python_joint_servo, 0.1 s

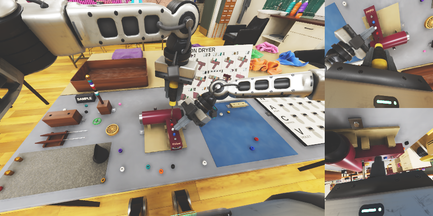R joints 93 56 -117 112 -50 44 103, 356 -106 74, -17 68 -71, -97 -25 0, 0. L joints 104 -2 -91 80 -76 91 -130, 402 -88 207, 1 0 -100, 52 85 0, 29. Torso joints 384. Base. Head -8 47. Camera 118 -11 455, 68 -9 -73, -13 -99 0
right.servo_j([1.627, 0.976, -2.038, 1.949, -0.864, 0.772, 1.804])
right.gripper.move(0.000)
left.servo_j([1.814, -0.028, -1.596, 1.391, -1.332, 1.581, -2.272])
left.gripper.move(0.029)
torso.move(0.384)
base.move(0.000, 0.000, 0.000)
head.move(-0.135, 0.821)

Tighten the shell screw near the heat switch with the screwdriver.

right.servo_j([1.621, 0.970, -2.040, 1.947, -0.865, 0.769, 1.804])
left.servo_j([1.807, -0.026, -1.600, 1.393, -1.336, 1.576, -2.281])
left.gripper.move(0.020)
